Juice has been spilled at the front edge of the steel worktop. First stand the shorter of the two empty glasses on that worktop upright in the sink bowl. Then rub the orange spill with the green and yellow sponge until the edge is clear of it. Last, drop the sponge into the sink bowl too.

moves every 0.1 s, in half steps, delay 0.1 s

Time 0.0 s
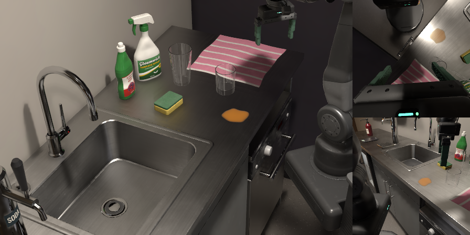C537 R571733656500600500405500470110e608645576

hold
R492504501
R476512506
R454524514
R434536518
R420546522
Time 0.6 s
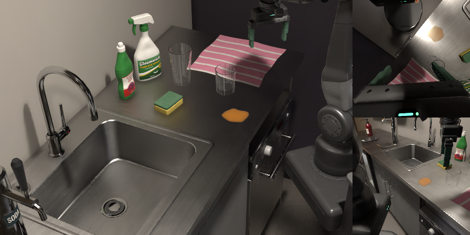C537 R564737658500600500405500470110e605645580

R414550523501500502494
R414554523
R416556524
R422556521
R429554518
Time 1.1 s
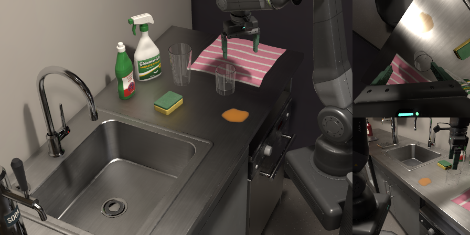C537 R543750663500600500405500470104e589650594

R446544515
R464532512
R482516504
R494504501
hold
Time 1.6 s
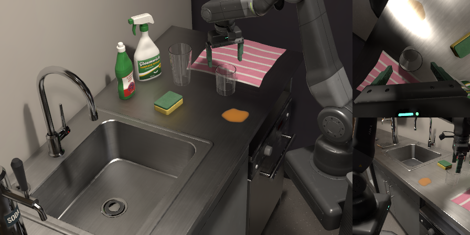C537 R529761667500600500405500470104e577655602

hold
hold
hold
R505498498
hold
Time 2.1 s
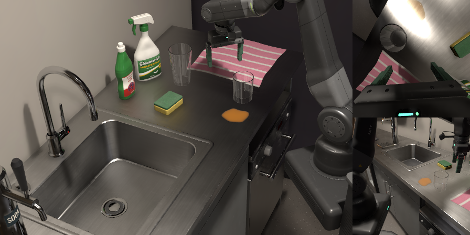C537 R529761667500600500405500470104e577656602

hold
hold
R512498488
R525500478
R539500465
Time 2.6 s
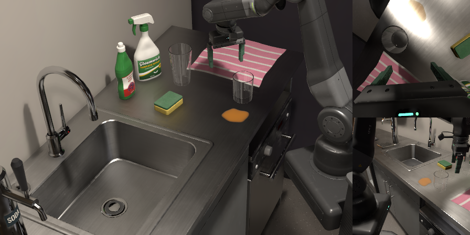C537 R530761666500600500405500470104e578655602

R550502454
R553502451
R550502456
R538500468
R525500478
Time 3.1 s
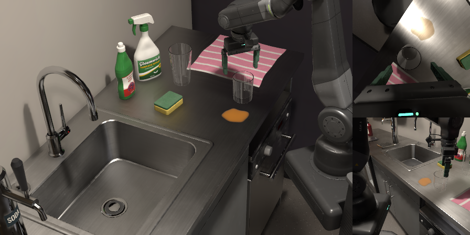C537 R543762654500600500405500470104e587650593

R512500488
hold
hold
hold
hold
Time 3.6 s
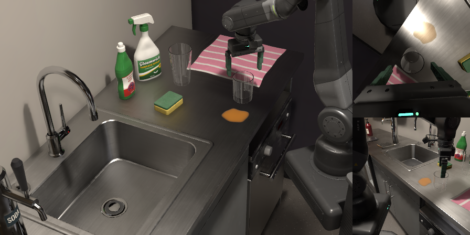C537 R545762652500600500405500470104e590649591

hold
R500500500
hold
hold
hold
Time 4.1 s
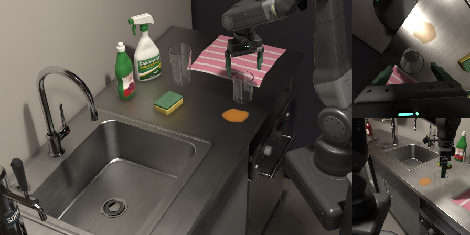C537 R545762653500600500405500470104e589649591

R502518499
R499538498
R499556498
R500564500
R502556499
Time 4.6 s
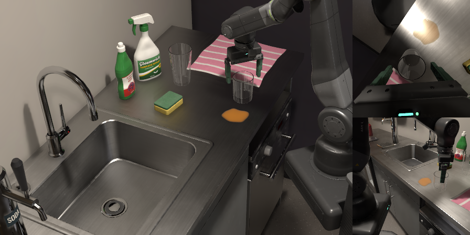C537 R545771652500600500405500470104e586651595

R502540499
R502518499
hold
hold
R502500499500500500460
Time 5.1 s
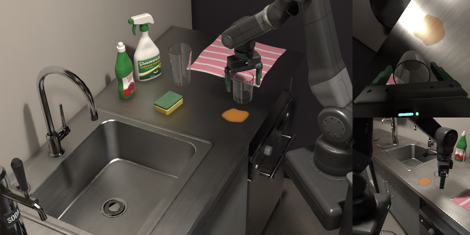C537 R545778653500600500405500470104e581653599

R502500499500500500460
R502498499500500500460
hold
R502500499500500500460
R502500499500500500460
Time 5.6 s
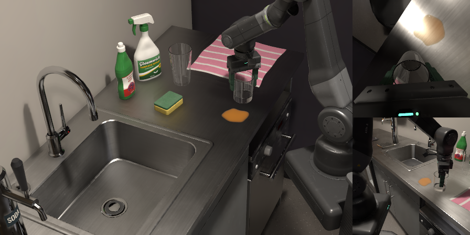C537 R545778653500600500405500470074e581653599

R502498499500500500490
R502484499500500500490
R502464499500500500490
R501442497
R501432497
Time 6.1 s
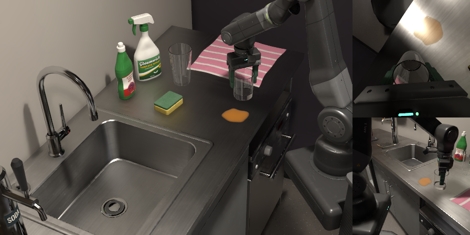C537 R545774653500600500405500470074e582652597

R502442499
R502460499
R502480499
R502492499
hold
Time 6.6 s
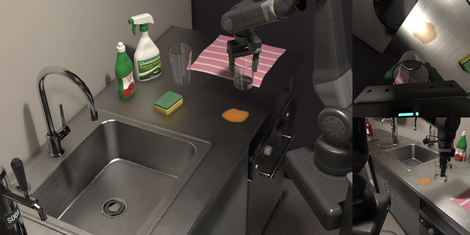C537 R545763652500600500405500470074e588649592

hold
hold
hold
R487498486500502500500
R472498471500506500500
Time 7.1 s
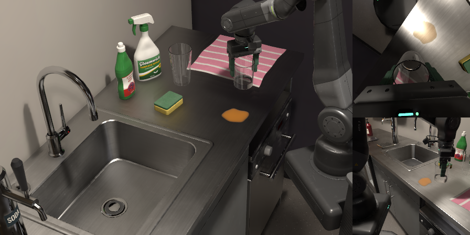C537 R545763652500600500404500470074e589649592

R455496452500508500500
R439496437501510502500
R431496428501512502500
R427496425498514501500
R427496423498514501500
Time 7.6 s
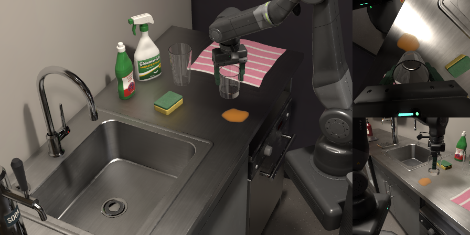C537 R530763637500600501402500479074e585649587

R425496424498514501500
R425496424499514503500
R425498424501514502500
R427496423500514500500
R427496425498514501500
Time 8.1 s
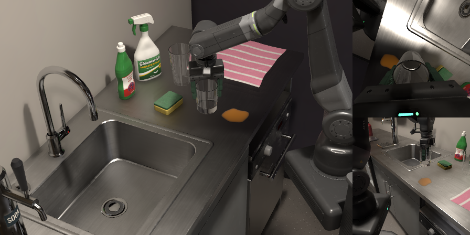C537 R509763616500600501400501493074e577651581

R426496426498514501500
R426498426499514503500
R426498426501512502500
R427500425500512500500
R428510427498514501500
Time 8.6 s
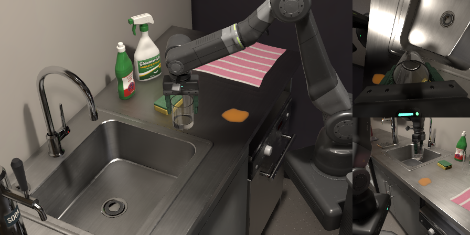C537 R489763596500600501400500505074e566655575

R430520430498514501500
R434536435499512503500
R441550441501512502500
R452566451
R463578462
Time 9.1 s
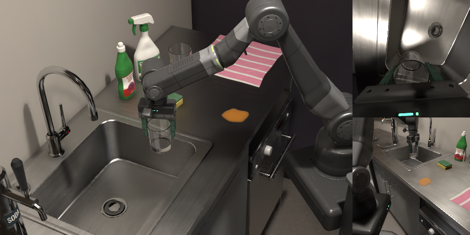C537 R471773578500600501401500517074e551664567

R475588474498500501500
R485592485
R493596494
R499594498
R502588499
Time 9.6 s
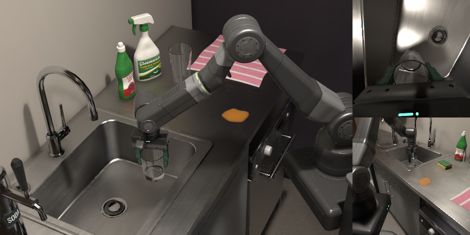C537 R465798572500600500402500517074e536677563

R503578501
R503566501
R503552501
R503538501
R503526501
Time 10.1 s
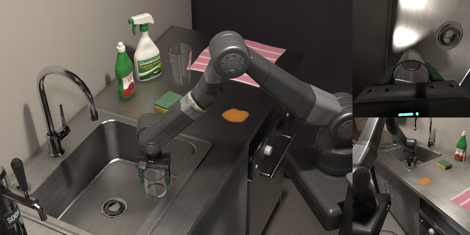C537 R465817572500600500401500517074e526688562

R503518501
R500512500
R500506500
hold
R503502501
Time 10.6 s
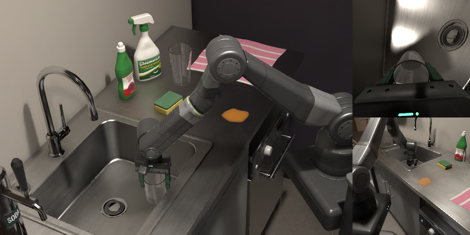C537 R465821572500600500401500517074e524691562

hold
R503504501501500502523
hold
hold
hold
